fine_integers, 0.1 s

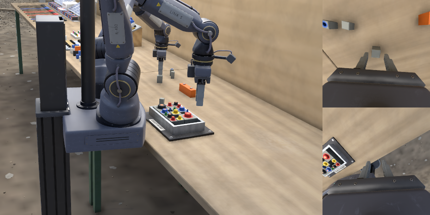R 290 -321 1083, 0 0 -100, -30 -95 0, 33. L 421 591 916, 0 0 -100, -24 -97 0, 47. Base. Camera -195 -1515 1534, 27 90 -35, 96 -27 5
28997,-32114,108278,-31047,4749,-22,3320,42119,59129,91552,31182,-3739,-43,4688,0,0,0

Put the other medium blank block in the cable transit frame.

29022,-32105,108275,-31038,4747,-23,3320,42014,59198,89847,31144,-4011,77,2288,5,1,0
